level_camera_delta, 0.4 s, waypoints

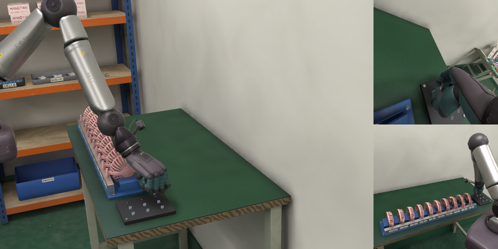R -122 606 1174, 0 100 0, 89 0 -45, 0, tips 18 36 107, 20 52 108, 6 43 68, -10 40 61, -20 38 56. Base. Camera 1408, -2 32 95, 100 5 0

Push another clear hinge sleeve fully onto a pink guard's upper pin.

R437445525501500500500t501504498i501496498m500500500r500500500l500501500
